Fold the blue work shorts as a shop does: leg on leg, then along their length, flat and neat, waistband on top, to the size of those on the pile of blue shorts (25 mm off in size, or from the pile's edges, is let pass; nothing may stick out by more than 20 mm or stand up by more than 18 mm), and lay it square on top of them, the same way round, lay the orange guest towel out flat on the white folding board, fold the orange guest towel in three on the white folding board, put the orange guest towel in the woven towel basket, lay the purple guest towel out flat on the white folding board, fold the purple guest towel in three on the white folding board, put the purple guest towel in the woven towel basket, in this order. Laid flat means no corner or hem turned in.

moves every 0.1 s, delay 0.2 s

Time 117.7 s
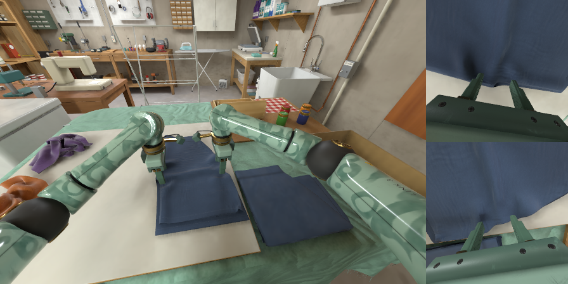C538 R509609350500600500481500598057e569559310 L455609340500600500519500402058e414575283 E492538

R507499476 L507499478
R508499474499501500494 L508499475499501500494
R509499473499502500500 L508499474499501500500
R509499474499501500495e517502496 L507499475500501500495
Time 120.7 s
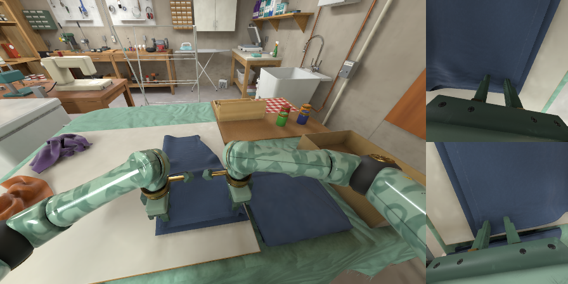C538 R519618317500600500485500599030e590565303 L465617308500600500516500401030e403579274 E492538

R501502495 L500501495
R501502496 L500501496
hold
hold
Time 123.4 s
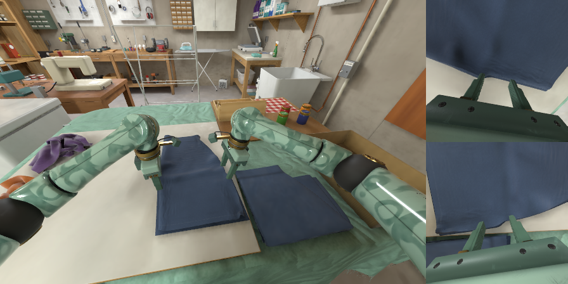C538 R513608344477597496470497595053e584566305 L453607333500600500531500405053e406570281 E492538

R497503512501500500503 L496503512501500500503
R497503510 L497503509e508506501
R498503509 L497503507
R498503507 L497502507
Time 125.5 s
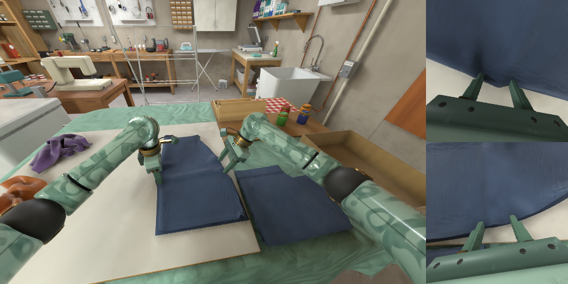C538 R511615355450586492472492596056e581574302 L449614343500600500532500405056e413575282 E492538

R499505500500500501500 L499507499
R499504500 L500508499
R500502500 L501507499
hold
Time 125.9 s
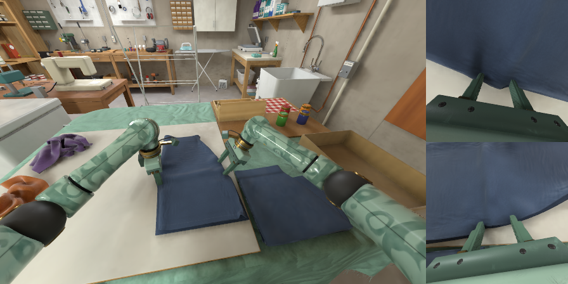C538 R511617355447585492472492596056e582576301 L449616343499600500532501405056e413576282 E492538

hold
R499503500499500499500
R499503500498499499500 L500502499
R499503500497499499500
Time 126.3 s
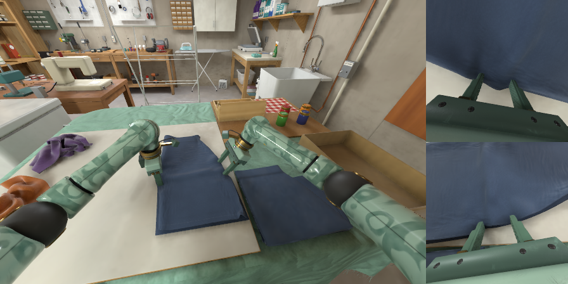C538 R511617355447585491472492596056e582576301 L449617343499600500532501405056e413576282 E492538

R499503500496499499500
R499503500497499499500
R499503500498499499495 L501502499499500500495
R499503499 L501502498
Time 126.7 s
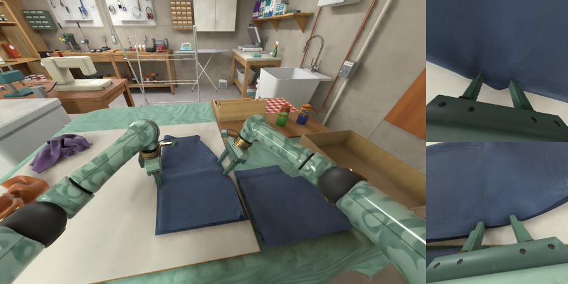C538 R511617355448584485470498595056e579575303 L449617343500600500532501405056e413576282 E492538

R500503498500500499490 L501502498500500499495
R500502497 L501502497
R501502497500500499497 L501502497499500500496
R501502497 L501502497
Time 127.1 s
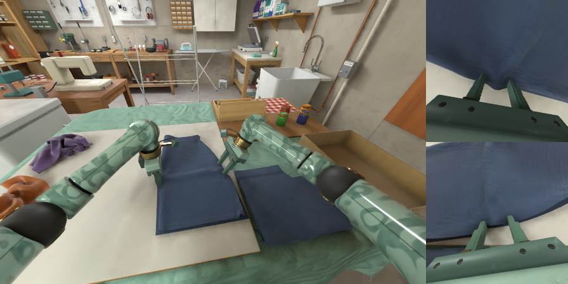C538 R511617355449585484469500595046e578574303 L449617343500600501533501405047e413577282 E492538

R501502497500500500496 L501502497500500500495
R501502496 L501502496
R501502497500500500496 L501502496499500500495
R501502497 L501502496
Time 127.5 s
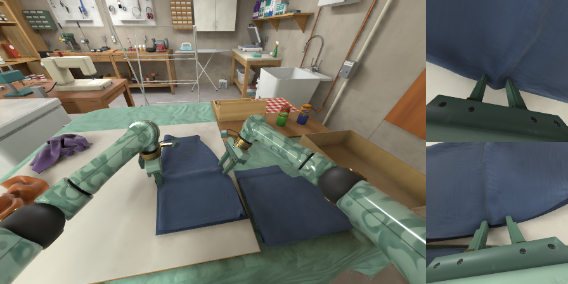C538 R511617354449585484470500595039e579575303 L450617342500600501532501405039e413577281 E492538

R501502497500500499496 L501502497499500500496
R501502496 L501502496
R501502497 L501502496
hold
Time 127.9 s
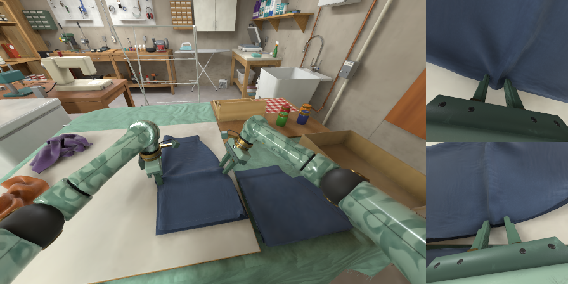C538 R511617353449585484470500595031e580575302 L450617341500600500533500405032e412577281 E492538

hold
R501502498
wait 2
R501503498497500499500
R500503498495499499500
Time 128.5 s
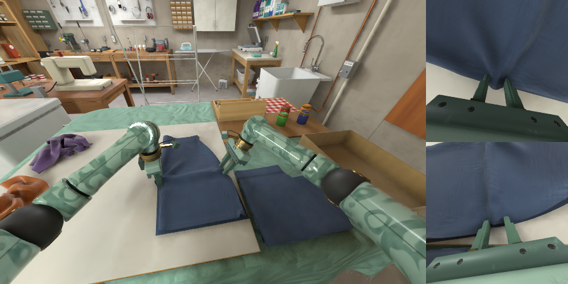C538 R512617353449585484470500595031e581575302 L450617341500600500533500405032e412577281 E492538

hold
R500504498499500499496 L500502498499500500495
R501504497499500499500 L501502497
R501504496499500499492 L501502497500500500495
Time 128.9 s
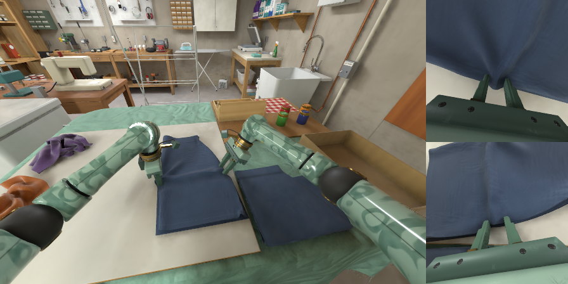C538 R512617353449584481469503595031e579574303 L450617341500600500533500405030e412577281 E492538

R501504496 L501502496
R502504496499500499496 L501502496499500500495
R502504495 L501502496
hold
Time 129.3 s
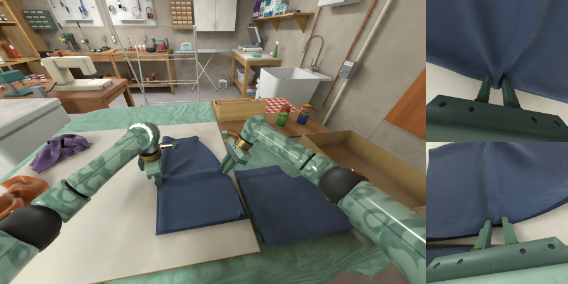C538 R512617352449584481470503595023e580575302 L450617340500600501533501405024e411577280 E492538

hold
R501504497
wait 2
R501504496499499499494 L501502497499500500494
R502504495499499499490 L501502496499500500490
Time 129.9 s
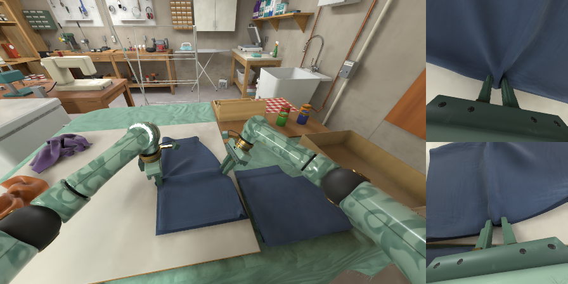C538 R512617352449584481470503595020e580575302 L450617339500600500533500405020e411577280 E492538

R502504495 L501502496
R502504496499500498497 L501502496500501500495
R502504496 L501502496
R502504495 L501502496499500500500
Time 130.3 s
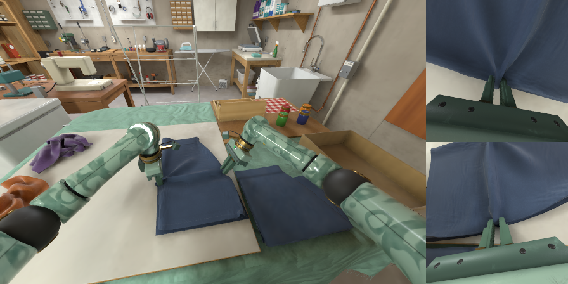C538 R512617351449584481469503595010e581575302 L451617338500600500533500405011e411577280 E492538

R502504496
R502504497499500499496 L500502497499500500496
hold
hold
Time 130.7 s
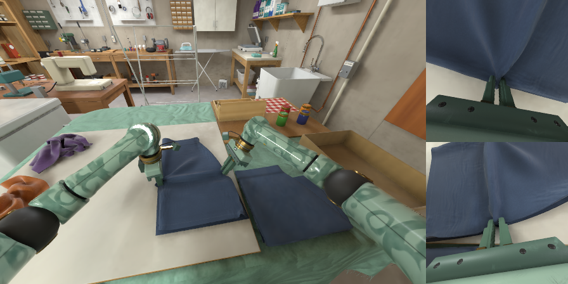C538 R512617350450584481469503595006e582575301 L451616338500600501532501405007e410577280 E492538

R501504497
hold
R501504498499500499490
hold
R501504498 L500503498
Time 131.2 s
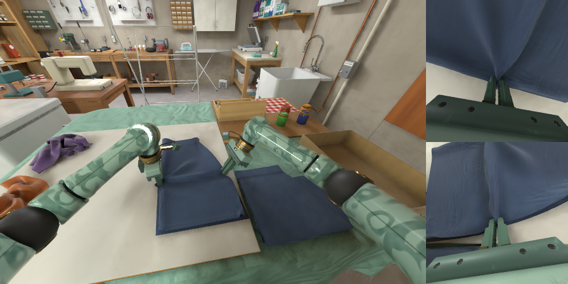C538 R512617350449584481470503595006e582576301 L451616338500600500532500405007e410577280 E492538

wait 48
R501502498 L500501498
R501501498 L500499498
R501498498 L500497498
R501494498 L500494498500500500490
R501491499 L500491499
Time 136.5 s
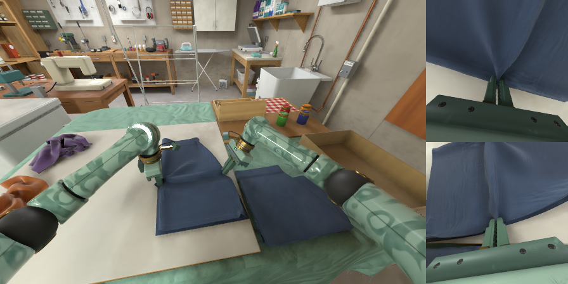C538 R513617349449584481470504595004e582575301 L451616337500600500532500405006e410577280 E492538

R501491499 L499491499
R500491500 L499491499
R500492500 L500492499
R500493499 L500494500
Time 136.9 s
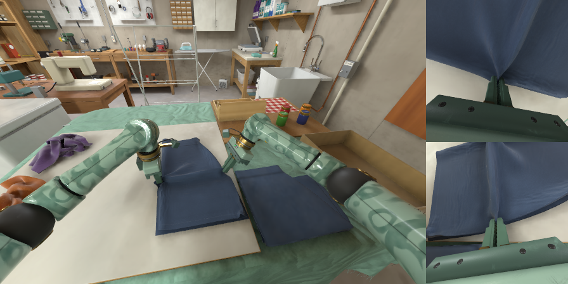C538 R513614349450584480470504595003e583574302 L451613337500600500532500405004e409575280 E492538

R501496499 L500496500
L500497499
R500499500
hold
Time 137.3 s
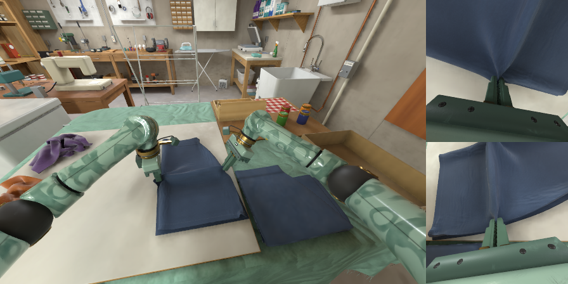C538 R513611349450584480470504595003e583573302 L451610337500600500532500405004e408573281 E492538

hold
R500501499499500500510
R500503498498500500518
R500504499
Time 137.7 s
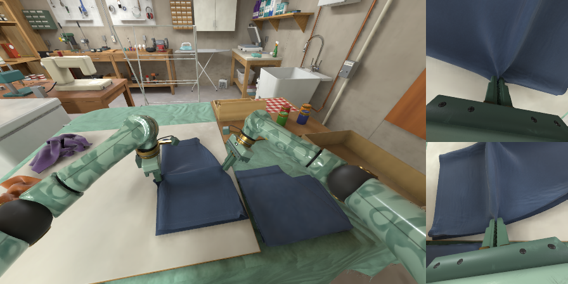C538 R513611349450584480470505595003e583572302 L451610337500600500532500405004e408573281 E492538

R500503499498500499511
R500502499
R499501499499500500510
R499501500
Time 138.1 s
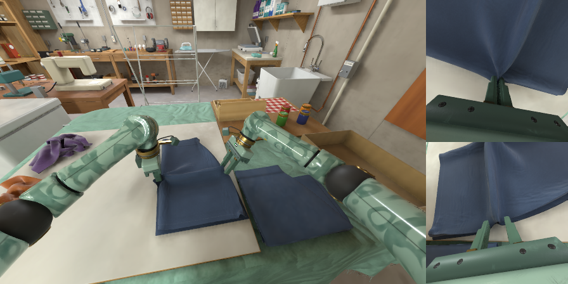C538 R513613349451584478470508595032e582573302 L451610337500600500532500405004e408573281 E492538

R498501501499499500511
R496500503
R496500503500500500510
R496500503
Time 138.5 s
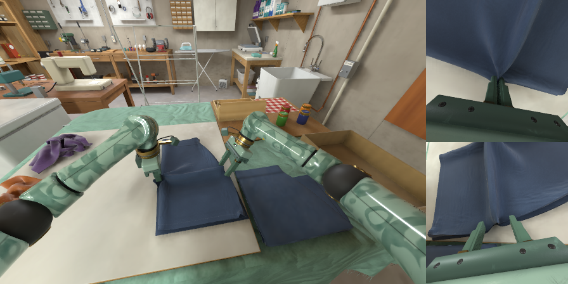C538 R512613350451584476469509595053e580572303 L451610337500600500532500405004e408573281 E492538

R497500503501501500505
R498501501
R499502500500500500500
R500502500
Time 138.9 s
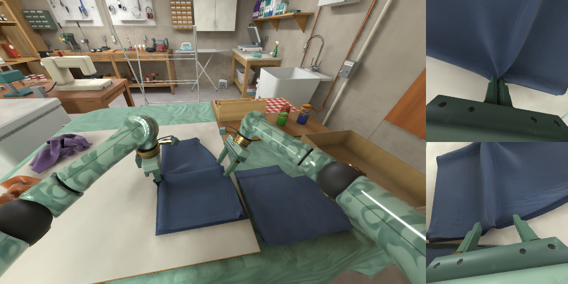C538 R510614351451584477470508595068e578572304 L451610337500600500532500405004e408573281 E492538

R500502500
R500502499
hold
hold
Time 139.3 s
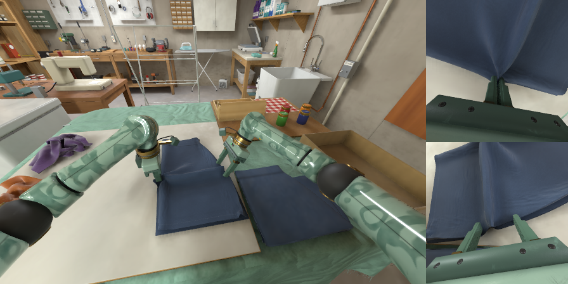C538 R510615351451584476470509595068e577572304 L451610337500600500532500405004e408573281 E492538

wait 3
R500498499
hold
R500499499
hold
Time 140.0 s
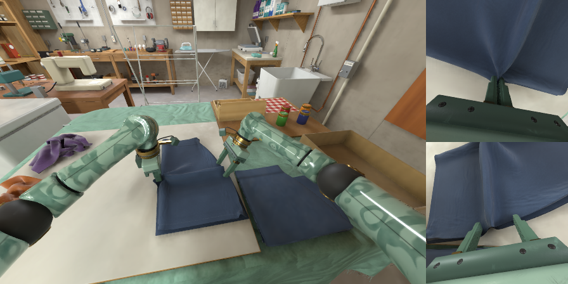C538 R510615351451584477470509595068e577573304 L451610337500600500532500405004e408573281 E492538

hold
R499501499
R499502499
R498502500
R498503500
R498503499
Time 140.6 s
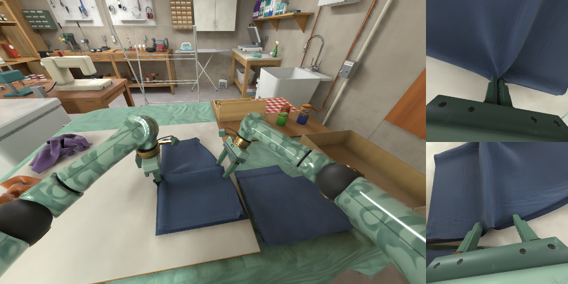C538 R510616351451584476470509595068e577573304 L451610337500600500532500405004e408573281 E492538

R499502499500500500494
hold
R500502498500500500496
R500502497
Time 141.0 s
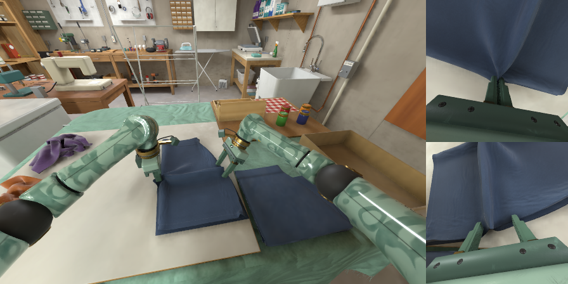C538 R509616351450584477470508595063e576573304 L451610337500600500532500405004e408573281 E492538

R500502496499499499495
hold
R501502497499500500496
R501502496
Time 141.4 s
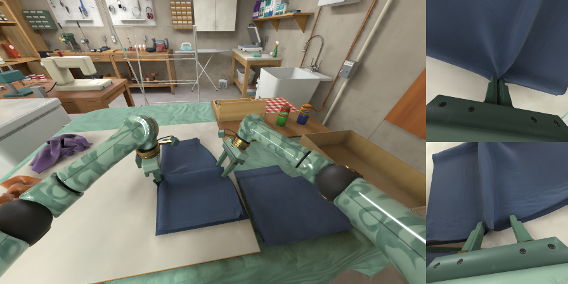C538 R509616351451584477470508595055e577574303 L451610337500600500532500405004e408573281 E492538

R501502496500500499495
hold
R501502497499499499496
R501502496
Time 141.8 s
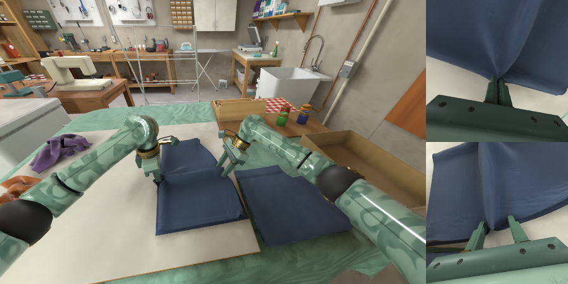C538 R509617350450584478470508595047e578574303 L451610337500600500532500405004e408573281 E492538

R501502496499500500495
hold
R501502497499500499495
R501502496
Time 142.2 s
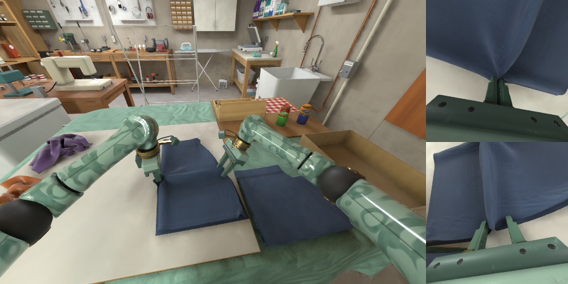C538 R510617350450584477470508595040e578574303 L451610337500600500532500405004e408573281 E492538

hold
hold
hold
R501503497500500500495
R502503496500500500490
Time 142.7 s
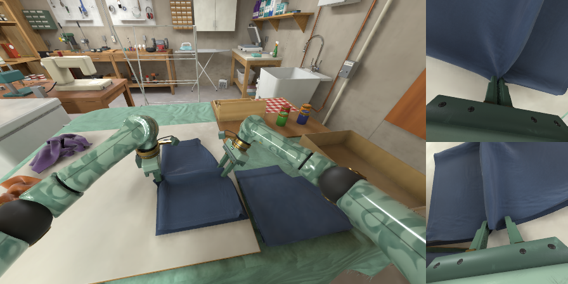C538 R510617349450584477470508595035e579574303 L451610337500600500532500405004e408573281 E492538

R502502496
R501502497499499499494
R501503496
R501503496499500499494
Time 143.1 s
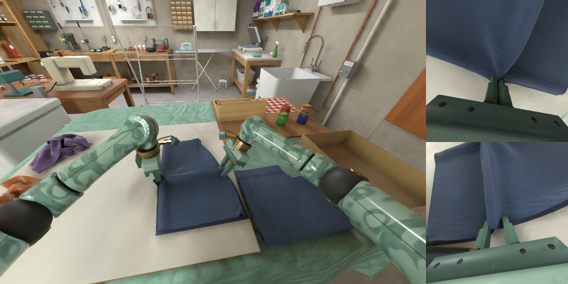C538 R510617349450584478470508595026e580575302 L451610337500600500532500405004e408573281 E492538

R501503496
R501503497500500500495
R501503497
R501503497499500499494
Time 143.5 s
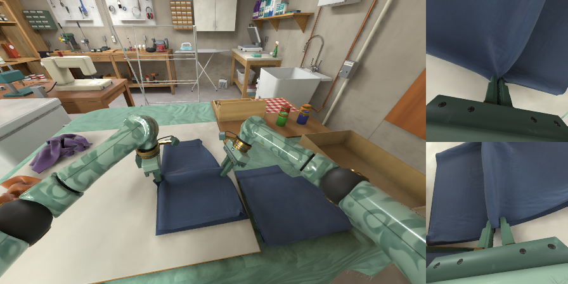C538 R510617348450584477470508595015e580575302 L451610337500600500532500405004e408573281 E492538

R501503497
R501503497
R501503497500499500495
R501503498500499500495
